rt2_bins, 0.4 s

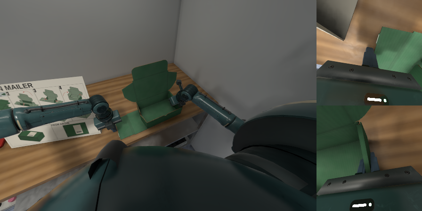R 506 -273 22, 52 8 -85, 13 -99 -1, 9. L 442 106 12, 0 1 -100, 13 -99 -1, 0. Base. Head -20 50. Camera 98 -24 546, 61 -22 -76, -34 -94 0

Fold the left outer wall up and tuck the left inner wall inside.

0 128 128 128 128 128 128 236 128 124 134 128 128 128 255 128 128 128 128 128
